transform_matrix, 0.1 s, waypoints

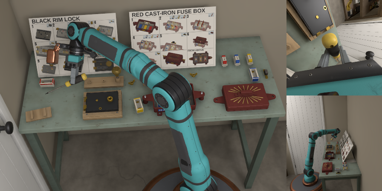R 239 648 151, -63 -3 -78, -76 -18 62, 32. Camera -770 -70 1521, 58 22 -78, 31 -95 -4
matrix: 0.155 -0.764 -0.627 0.239 -0.984 -0.176 -0.028 0.648 -0.089 0.621 -0.779 0.151; gripper: 0.032

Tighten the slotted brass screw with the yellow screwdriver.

matrix: -0.235 -0.709 -0.665 0.237 -0.960 0.277 0.045 0.627 0.152 0.649 -0.745 0.171; gripper: 0.000
